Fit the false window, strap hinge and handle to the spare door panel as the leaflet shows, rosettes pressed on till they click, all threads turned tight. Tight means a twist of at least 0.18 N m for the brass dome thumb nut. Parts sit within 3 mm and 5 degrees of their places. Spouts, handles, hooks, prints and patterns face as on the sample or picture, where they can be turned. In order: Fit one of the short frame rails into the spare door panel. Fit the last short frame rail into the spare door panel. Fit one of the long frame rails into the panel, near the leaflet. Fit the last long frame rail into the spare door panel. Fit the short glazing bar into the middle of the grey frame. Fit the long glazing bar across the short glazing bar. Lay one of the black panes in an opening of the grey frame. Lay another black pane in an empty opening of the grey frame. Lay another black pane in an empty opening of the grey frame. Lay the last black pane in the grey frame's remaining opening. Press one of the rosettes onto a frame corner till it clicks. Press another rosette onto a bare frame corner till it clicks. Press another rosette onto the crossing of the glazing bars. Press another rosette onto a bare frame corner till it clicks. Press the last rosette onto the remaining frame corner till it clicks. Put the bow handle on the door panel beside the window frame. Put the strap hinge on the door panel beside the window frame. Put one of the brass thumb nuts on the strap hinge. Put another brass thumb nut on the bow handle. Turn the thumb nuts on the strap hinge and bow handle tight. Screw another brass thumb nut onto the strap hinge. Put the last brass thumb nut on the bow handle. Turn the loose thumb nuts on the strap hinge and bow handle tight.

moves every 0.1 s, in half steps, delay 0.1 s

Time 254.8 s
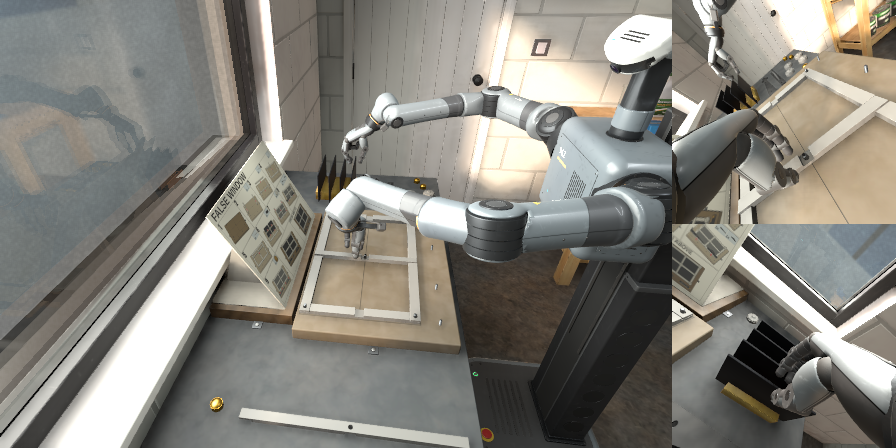C535 R516652577499600500401499514019t517529624i525564625m506564624r487540567e631601573 L513667461501600501484501401024t517478624i525437625m506437624r486439621e566592376

L497498398500472500500t500498500m500495500r499493500e532468416
L499502400501466499500i500499500e537472420
L501502409501464499500
L501502418500464500500
L500502425500464500500t500499500
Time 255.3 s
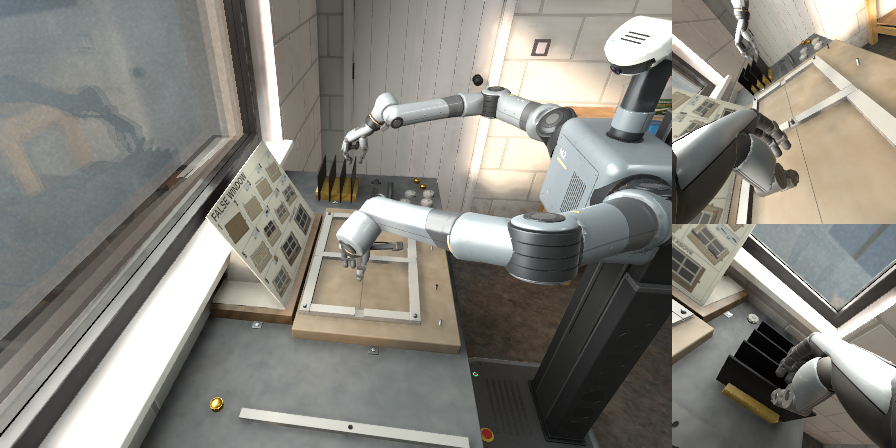C535 R516652576500600501401499514019t517529624i525564625m506564624r487540567e630601573 L513667435501600502514502401030t517477624i526430625m506431624r485430621e577585355

L498502431500464500500
L499502435500462500500e535466467
L499502438500462500500
L498502442500464500500
L500504446497464500500
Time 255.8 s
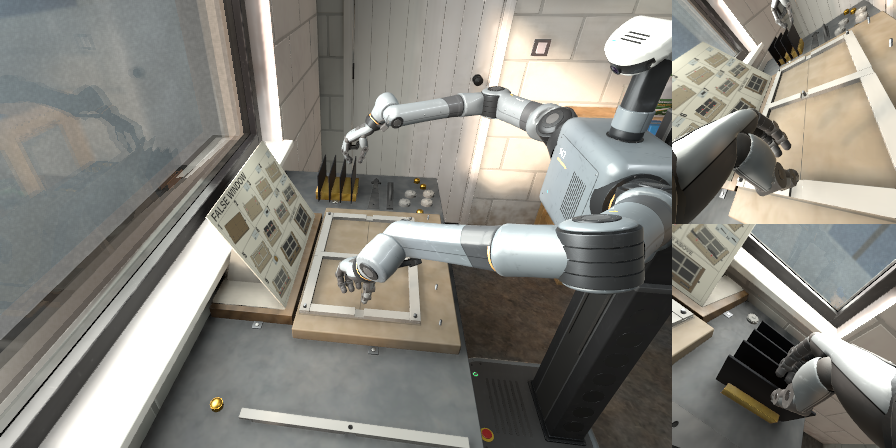C535 R516652577499600501401499514019t517529624i525564625m506564624r487540567e630601573 L513667416500600502548502412029t517476624i526430625m506431624r485430621e586577346

L499504448497464500500
L500504449500462500500e529484480
L500504452500462500500e530510470
L500504455500464500500e533524463
L499504453501462501500
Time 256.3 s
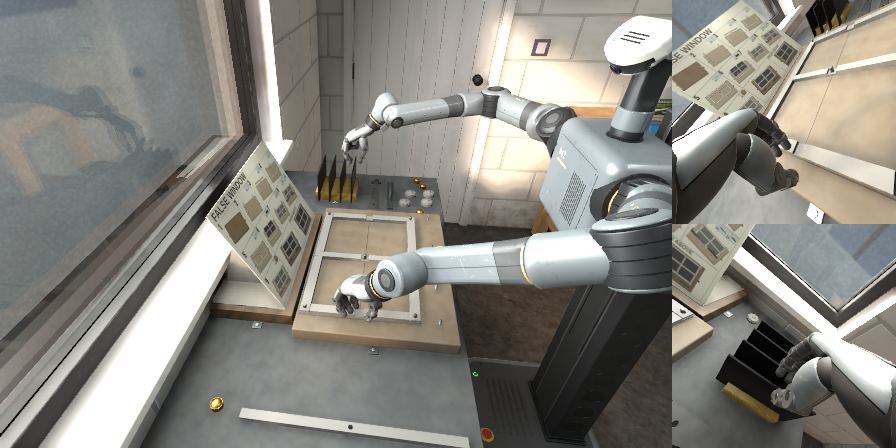C535 R516652577499600500401499514019t517529624i525564625m506564624r487540567e630601573 L513668402499600501575501434029t517476624i526430625m506431624r485430621e594576339

L498502455501462501500
L498502458500464500500
L499504459500464500500
L501504460500462500500
L499504459500462500500
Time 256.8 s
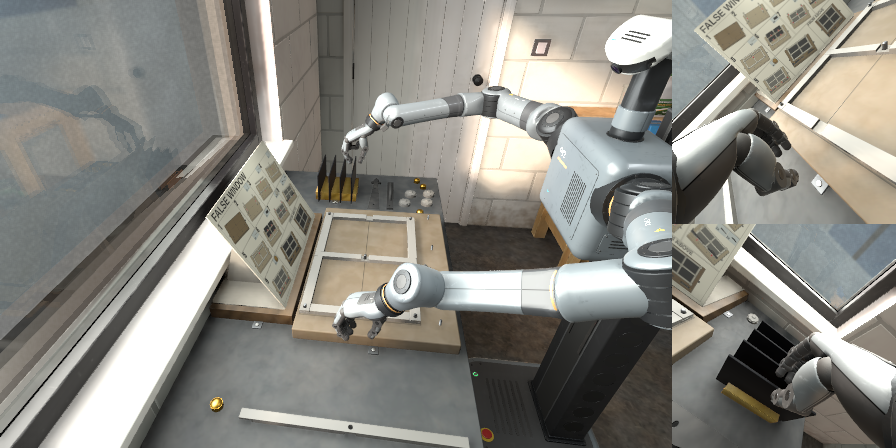C535 R516652577500600500401499514019t517529624i525564625m506564624r487540567e630601573 L513670390499600501594501465029t517476624i526430625m506431624r485430621e601581333

L499504462500464500500
L501504463500464500500
L499502465499462501500
L499504465499462501500
L499504465500464500500
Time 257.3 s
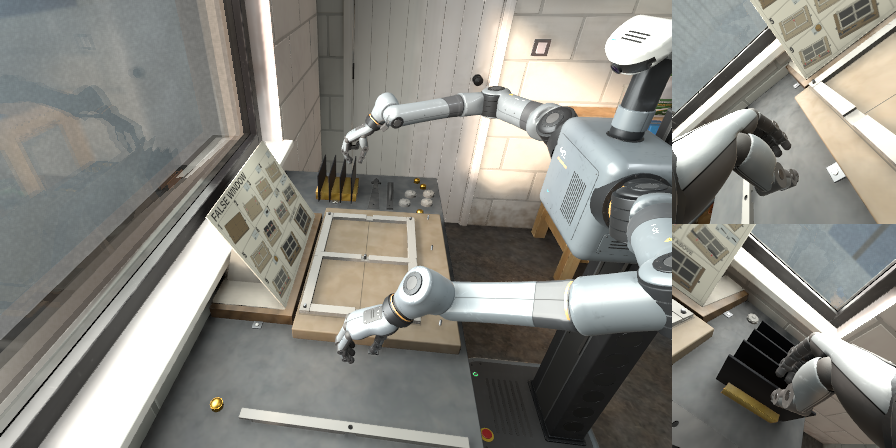C535 R516652577499600501401499514019t517529624i525564625m506564624r487540567e630601573 L513671380498600500600502500029t517476624i526430625m506431624r485430621e604582331

R500500500 L499504465500464500500
L499504465500462500500
L500504467500464500500e493498505
L500504467500464500500e492496506
L498504469500462500500
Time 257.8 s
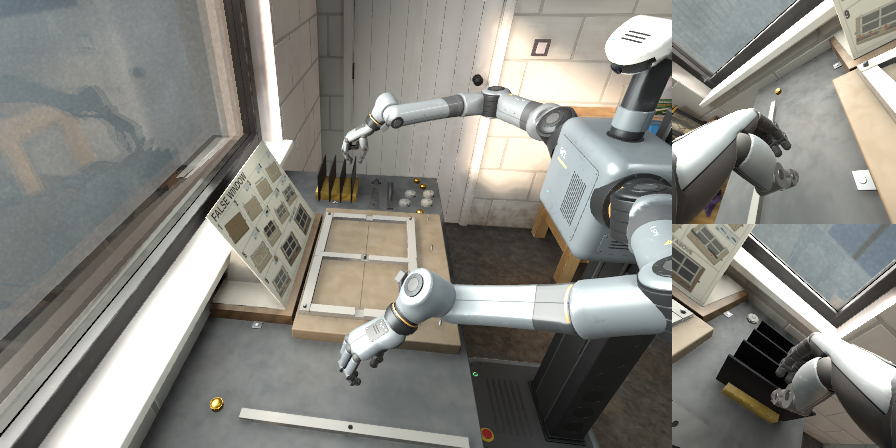C535 R516652576499600501401499514019t517529624i525564625m506564624r487540567e630601573 L513672370498600500594502535029t517476624i526430625m506431624r485430621e603583332

L501504469500464500500
L501504469500464500500
L501504469499464499500
L500504470499464499500
L498506472500464500500
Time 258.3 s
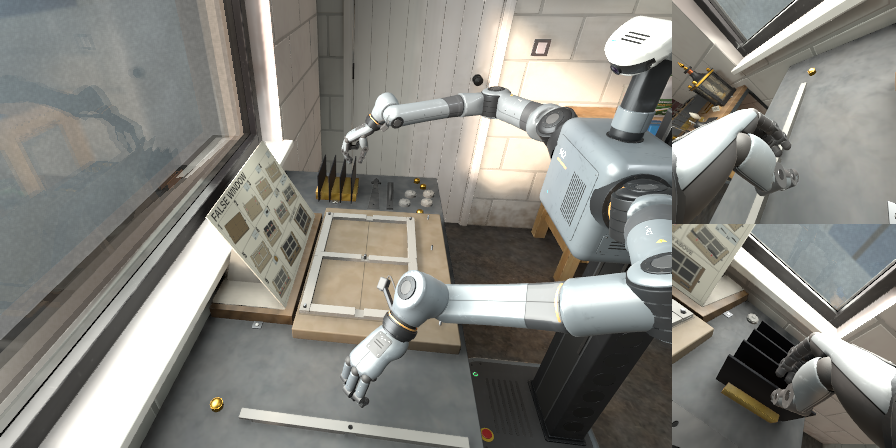C535 R516652576499600501401499514019t517529624i525564625m506564624r487540567e630601573 L513673361499600499576502565029t517476624i526430625m506431624r485430621e600584333

L500506470500462500500
L500506470499462499500
L498504472499464499500
L500506473500464500500e481502512
L500508473500464500500e480502514
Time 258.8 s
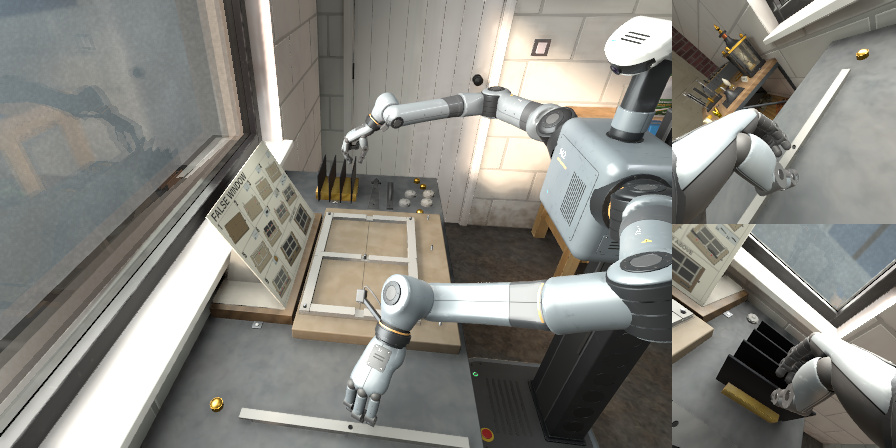C535 R516652577499600501401499514019t517529624i525564625m506564624r487540567e630601573 L512674353499600499548501588029t517476624i526430625m506431624r485430621e595585336

L500508473499464501500
L500510473499466501500
L500512479500470500500
L501508487499482499500
hold
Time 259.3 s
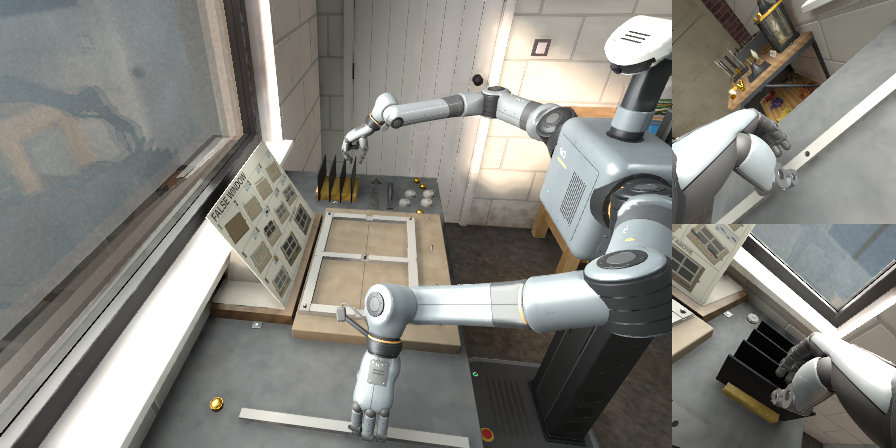C535 R516652577499600501401499514019t517529624i525564625m506564624r487540567e630601573 L512677346499600498519502598029t517476624i526430625m506431624r485430621e591588339

L500500500500500500500
hold
hold
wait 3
R499508501 L503512497
R497518500 L505526497501500499500
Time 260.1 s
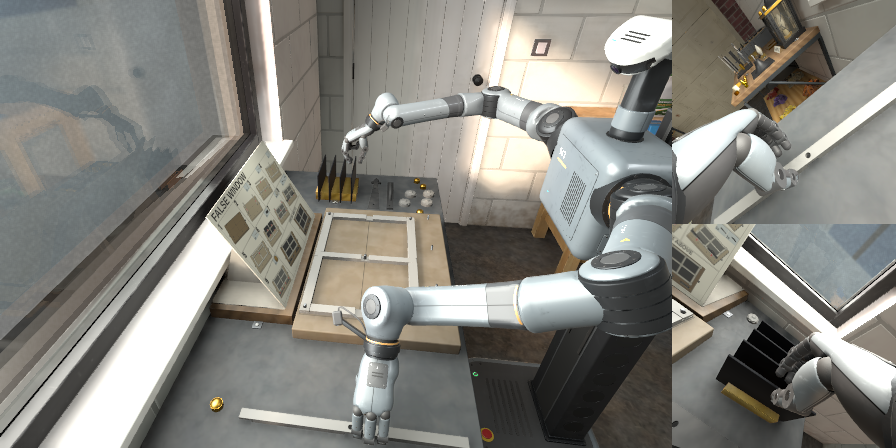C535 R516652577499600501401499514019t517529624i525564625m506564624r487540567e630601573 L512678346500600498518502598029t517476624i526430625m506431624r485430621e591588339

R497530500 L504530498
R500536500 L500524500
R500530500 L499518501
R500518500 L500514500
hold
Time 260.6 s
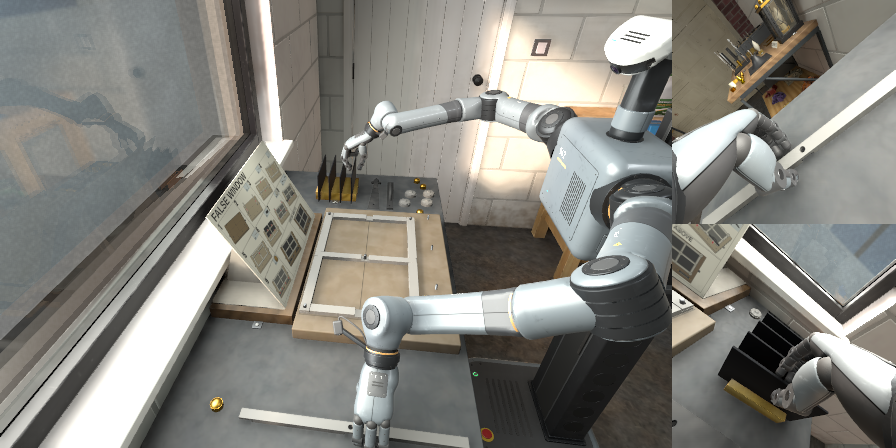C535 R515660577500600501401499514019t517529624i525564625m506564624r487540567e630604572 L513684346500600498518501598029t517476624i526430625m506431624r485430621e590591340

hold
hold
R499500499 L501506499
Lt500497500i500503500m500502500r500503500
Lt500495500i500505500m500504500r500505500
Lm500504500
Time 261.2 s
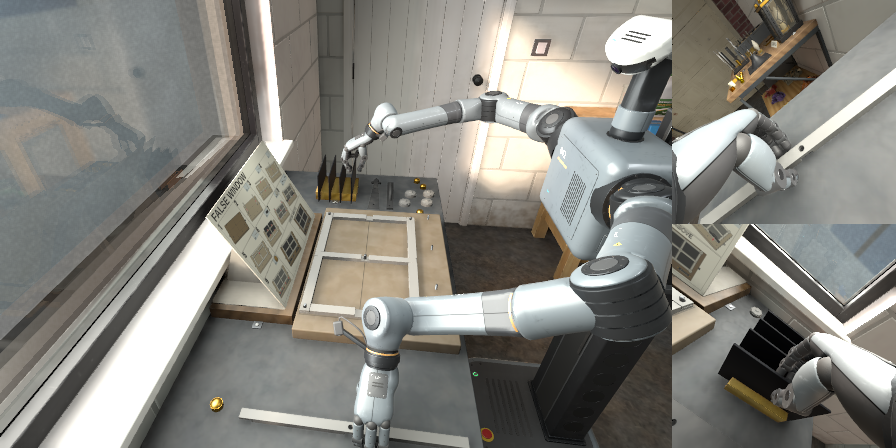C535 R516660577499600501401499514019t517529624i525564625m506564624r487540567e630605572 L513684346500600499518501598028t517476624i525431625m506432624r485431621e590591340

Lt500495500i500505500m500504500r500505500
Lt500494500i500505500m500504500r500505500
Li500505500m500504501r500505500
Lt500493499i499505500m500504500r500505500
Lt500497499i500501500m500505500r500505500
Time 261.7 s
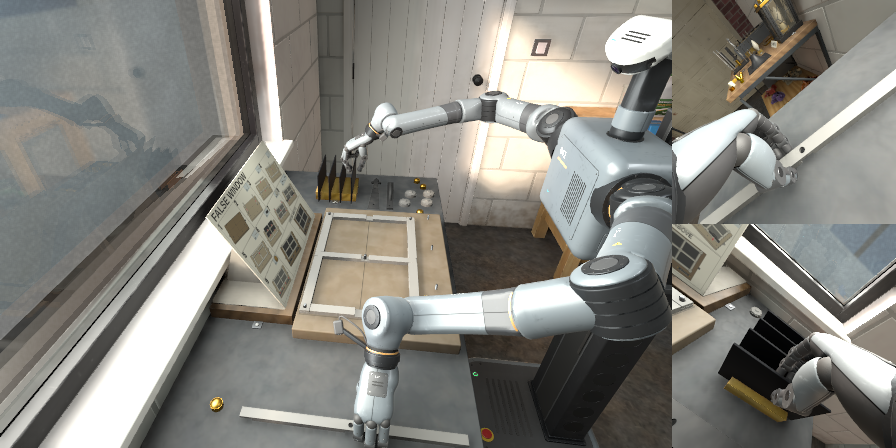C535 R516660577499600500401499514019t517529624i525564625m506564624r487540567e630605572 L513684346500600499518501598019t516473624i525438625m506438625r486439621e590591340

Lm500506499r500505500
Lt500495499i500503499m500500499r500501500
Lt502483496i499509498m500502499r500502499
Lt503472491i499514495m500504497r500503499
Lt504465486i499518493m500508497r500504498
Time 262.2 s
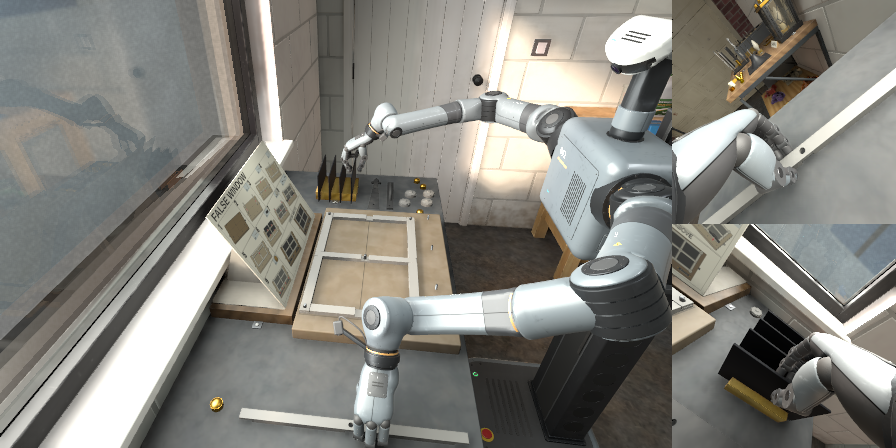C535 R516660577499600501401499514019t517529624i525564625m506564624r487540567e630605572 L513684346500600499518501598016t517473624i525440625m506440624r486442621e590591340

hold
Lt504467487m500508497r500505498
Lr500504498
hold
L500502497
L500482497
L503460500499502499500
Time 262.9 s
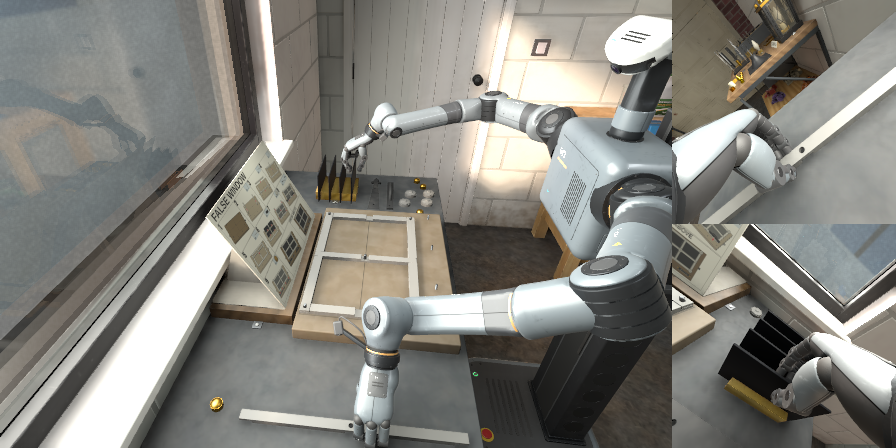C535 R515660577500600501401499514019t517529624i525564625m506564624r487540567e630605572 L513683346500600499518501598014t516471624i525440625m506441624r486442621e590590339

L511444521500510500500e521466489
L522440544500518500500
L530446565499526501500
L534456579500534500500
R500500500 L533466583500536500500
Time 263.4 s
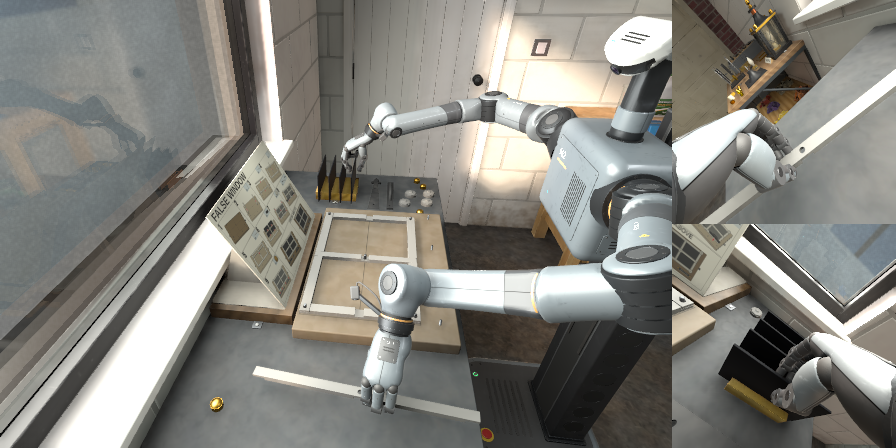C535 R516660577499600501401499514019t517529624i525564625m506564624r487540567e630605572 L519669359500600498537502593014t517471624i525440625m506441624r486442620e597583336

L530470586500536500500
L528474589501538499500
L523480588501538499500e493488507
L519490590500536500500
L515498588500536500500
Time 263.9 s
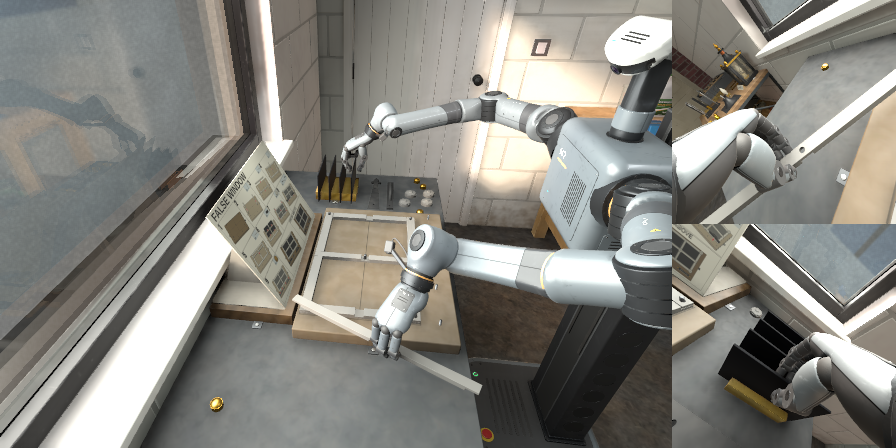C535 R516660577499600501401499514019t517529624i525564625m506564624r487540567e630605572 L526663384499600498567502574014t517471624i525440625m506441624r486442620e596580337

L511504590501538499500
L508504590501536499500i498519492r500503499
L505504590500536500500e463500532
L502502591501536501500
L498502592501536501500
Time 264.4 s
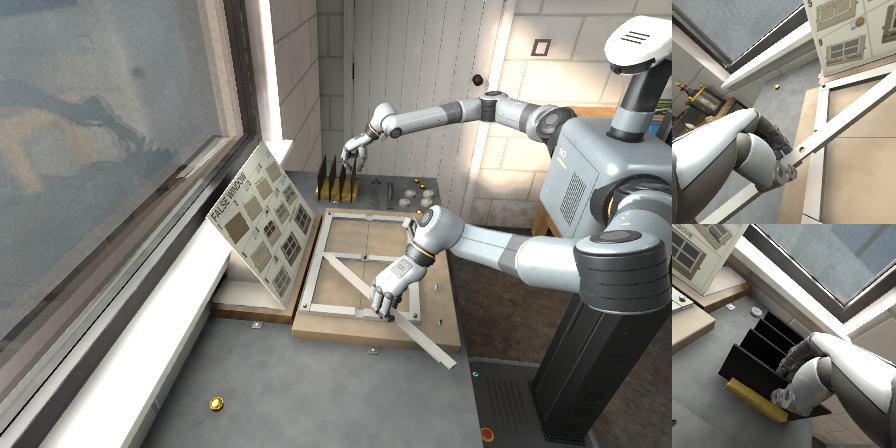C535 R516660577500600501401499514019t517529624i525564625m506564624r487540567e630605572 L528664409499600498589502546014t516471624i525440625m506441624r486442621e587582344

L492502592500538500500
L489504593501538499500
L485504591503536500500e464506546
L482502592501536501500e466504547
L478502593501536501500e466506553
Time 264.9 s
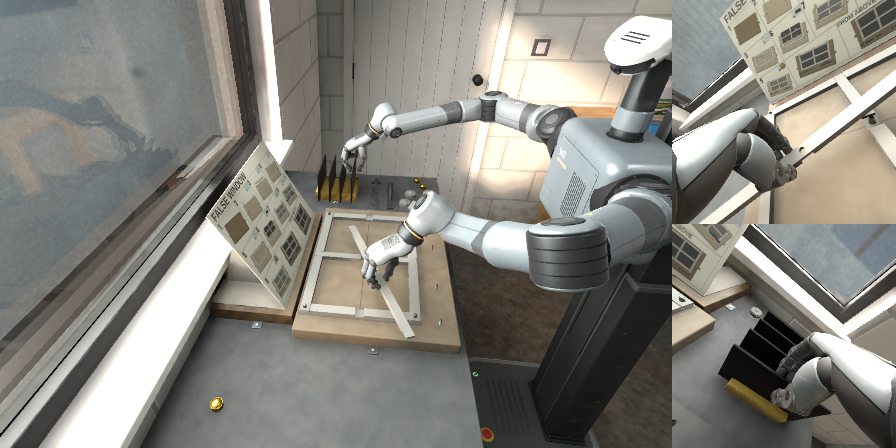C535 R515660577499600501401499514019t517529624i525564625m506564624r487540567e630605572 L524665435499600499599501512014t516471624i525440625m506441624r486442621e576584357

L475504593500536500500
L474506589500536500500
L477512571503528500500
L484518545503518500500
L491516519501508501500
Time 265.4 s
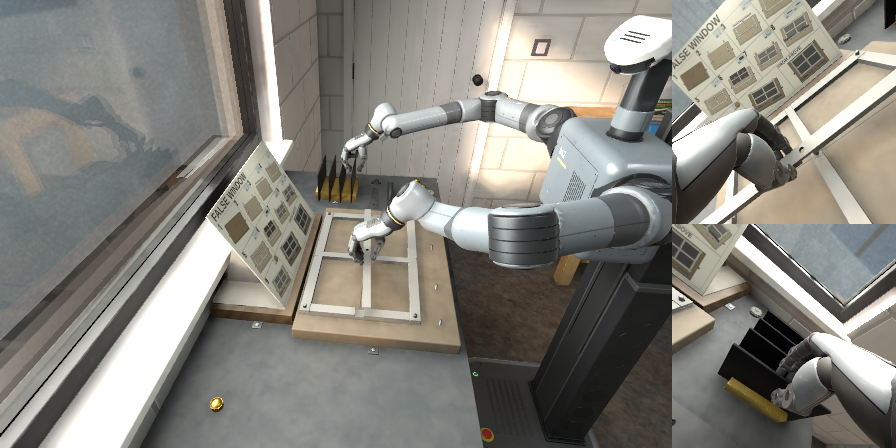C535 R515660577500600501401499514019t517529624i525564625m506564624r487540567e630605572 L518668456499600500599501484014t516471624i525440625m506441624r486442621e569588370

L497510503
hold
L500502500
hold
hold
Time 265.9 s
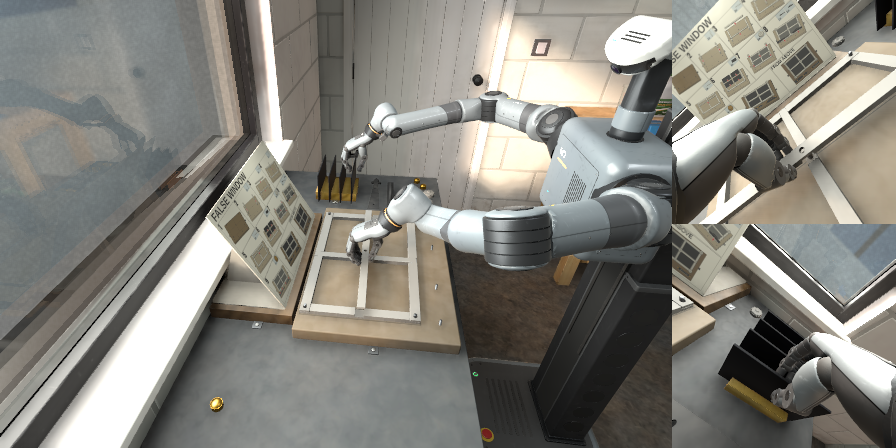C535 R515660577500600501401499514019t517529624i525564625m506564624r487540567e630605572 L518670457499600500598501483014t516471624i525440625m506441624r486442621e569589370

hold
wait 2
L501502499504502501500
L501508499506504503500e503502494
L500510497
L499508499
